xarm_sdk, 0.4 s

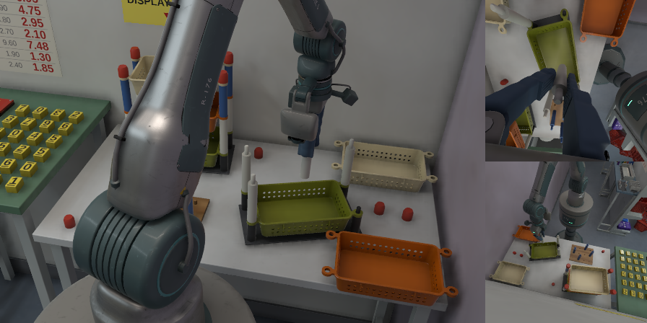R 532 -47 234, 0 1 -100, -100 -8 0, 19. Base. Camera -328 -318 849, 73 35 -59, 45 -90 1
arm.set_servo_cartesian([532.1, -46.8, 233.6, 179.8, 0.6, -85.2])
arm.set_gripper_position(183)
base.move(0.0, 0.0, 0.0)

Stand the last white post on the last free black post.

arm.set_servo_cartesian([568.1, -138.5, 220.6, 180.0, 0.0, -85.2])
arm.set_gripper_position(98)
